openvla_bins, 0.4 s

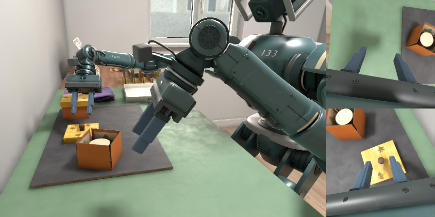R -263 8 757, 3 94 -35, -100 0 -9, 38. L -43 52 434, -57 79 23, -11 -35 93, 60. Base. Camera 1160, 3 -94 -34

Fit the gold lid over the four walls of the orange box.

129 157 126 127 128 128 73 128 128 128 128 128 128 140 128 128 128
